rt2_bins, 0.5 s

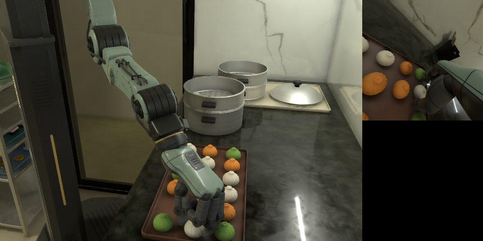R 48 -692 840, -22 -9 -97, 38 -92 0, 23, tips 20 27 149, 20 86 150, 8 53 89, -13 48 80. Base. Camera -247 -1131 1336, 46 77 -44, 86 -52 0

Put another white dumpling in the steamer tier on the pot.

0 128 128 128 128 128 128 244 128 131 127 128 125 127 128 128 125 128 128 125 128 128 128
